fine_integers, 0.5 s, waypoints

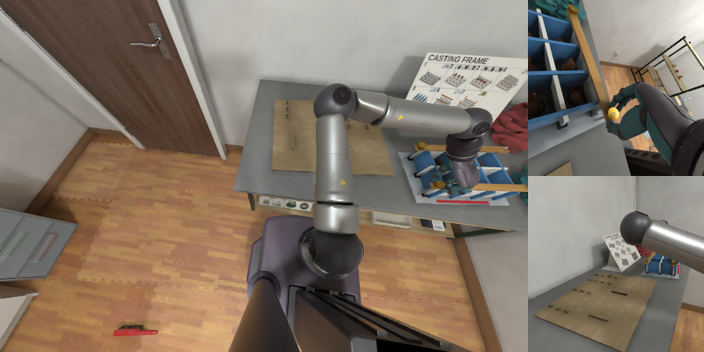R 334 -405 119, 0 1 -100, -66 -75 -1, 28, tips 15 25 124, 25 68 125, 6 68 126, -10 43 56, -22 42 51. Base. Camera 5 161 672, 44 6 -90, 14 -99 0
33450,-40534,11923,-29327,11068,-35,2792,1512,2524,12387,2450,6833,12540,576,6800,12574,-1028,4270,5583,-2179,4154,5097,0,0,0

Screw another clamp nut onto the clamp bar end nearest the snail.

33396,-40510,12287,-31071,-4397,15,3484,1517,2233,12488,2352,7199,12545,575,7271,12530,-1016,4169,6410,-2142,3989,5722,-5,5,2
